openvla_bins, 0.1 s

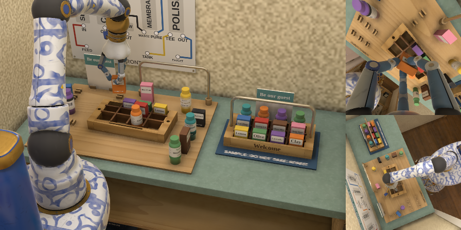R -192 -125 1737, -10 80 59, 99 11 2, 19, tips 0 -17 145, 16 9 147, -16 8 146. Base. Camera 1091, -3 -81 -58

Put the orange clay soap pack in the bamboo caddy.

122 129 140 128 139 137 8 128 128 128 128 128 128 128 128 128 128 128 128
